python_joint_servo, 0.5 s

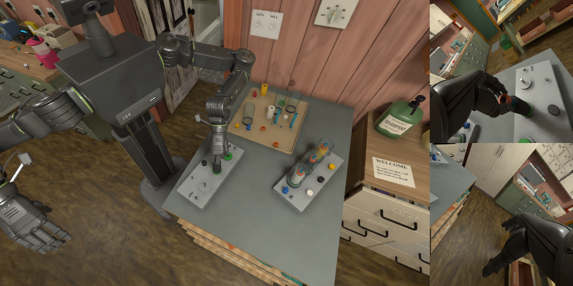R joints 109 113 -82 140 -92 80 -152, 323 -383 1173, 0 0 -100, 100 0 0, 81, tips 13 -10 103, 18 89 104, 3 90 105, -11 90 102, -24 88 86. L joints 64 51 -76 128 56 -61 28, 425 76 1010, 0 0 -100, -64 76 0, 17, tips 13 -24 105, 20 -53 105, 5 -54 105, -9 -36 47, -18 -35 42. Torso joints 800. Base. Camera 697 -198 1651, -41 41 -81, 75 67 -4
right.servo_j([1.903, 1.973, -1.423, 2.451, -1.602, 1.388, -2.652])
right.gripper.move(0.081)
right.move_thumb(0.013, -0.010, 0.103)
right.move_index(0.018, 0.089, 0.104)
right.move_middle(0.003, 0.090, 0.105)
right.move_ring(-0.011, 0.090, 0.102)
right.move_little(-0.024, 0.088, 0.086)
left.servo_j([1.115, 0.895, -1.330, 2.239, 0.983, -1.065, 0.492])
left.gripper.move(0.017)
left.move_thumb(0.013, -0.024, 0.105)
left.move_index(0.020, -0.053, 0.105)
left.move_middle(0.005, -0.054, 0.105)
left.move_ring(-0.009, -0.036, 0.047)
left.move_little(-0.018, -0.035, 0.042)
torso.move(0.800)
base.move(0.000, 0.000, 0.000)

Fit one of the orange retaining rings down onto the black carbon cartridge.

right.servo_j([1.903, 1.973, -1.422, 2.451, -1.601, 1.389, -2.652])
left.servo_j([1.134, 0.898, -1.316, 2.247, 1.012, -1.082, 0.490])
left.gripper.move(0.023)
left.move_thumb(0.013, -0.020, 0.105)
left.move_index(0.020, -0.056, 0.105)
left.move_middle(0.005, -0.057, 0.105)
left.move_little(-0.018, -0.034, 0.043)
